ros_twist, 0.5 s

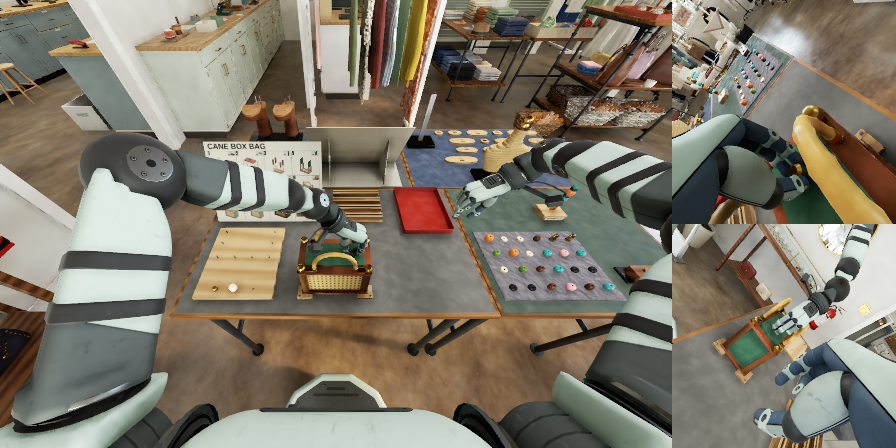R 515 -329 252, -2 17 -98, -12 98 17, 18, tips 13 18 104, 13 61 106, 5 36 62, -8 34 56. L 470 -48 153, 0 1 -100, -2 100 1, 8, tips 12 -27 105, 20 -48 105, 5 -48 104, -9 -36 47. Base. Head 0 50. Camera 132 -2 682, 64 0 -77, 0 -100 0

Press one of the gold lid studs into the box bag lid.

right_twist: {linear: {x: 0.000, y: 0.000, z: 0.000}, angular: {x: 0.00, y: 0.00, z: 0.00}}
right_gripper: {position: 0.018}
right_thumb: {thumb_x: 0.000, thumb_y: 0.000, thumb_z: 0.000}
right_index: {index_x: 0.000, index_y: 0.000, index_z: 0.000}
right_middle: {middle_x: 0.000, middle_y: 0.000, middle_z: 0.000}
right_ring: {ring_x: 0.000, ring_y: 0.000, ring_z: 0.000}
left_twist: {linear: {x: 0.001, y: 0.000, z: -0.010}, angular: {x: 0.00, y: 0.00, z: 0.00}}
left_gripper: {position: 0.000}
left_thumb: {thumb_x: 0.001, thumb_y: -0.004, thumb_z: -0.002}
left_index: {index_x: 0.000, index_y: 0.002, index_z: -0.001}
left_middle: {middle_x: 0.000, middle_y: 0.002, middle_z: -0.001}
left_ring: {ring_x: 0.000, ring_y: 0.000, ring_z: 0.000}
cmd_vel: {linear: {x: 0.000, y: 0.000}, angular: {z: 0.000}}
head: {pan: 0.00, tilt: 0.00}
